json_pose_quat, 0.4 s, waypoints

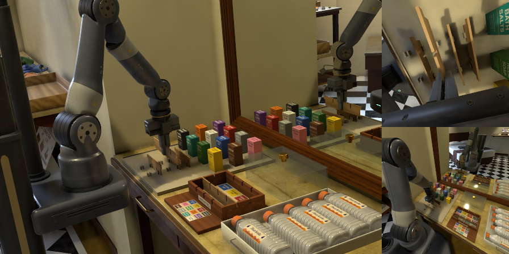R 369 73 76, 1 0 -100, 100 -8 1, 4. Base. Camera -308 -1479 700, 43 85 -31, 87 -48 -10
{"arm": {"position": [0.369, 0.073, 0.076], "rotation": [0.003, 0.733, 0.680, 0.004], "gripper": 0.004}, "base": [0.000, 0.000, 0.000]}

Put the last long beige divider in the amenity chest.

{"arm": {"position": [0.388, -0.082, 0.084], "rotation": [0.002, 0.734, 0.680, 0.002], "gripper": 0.000}}
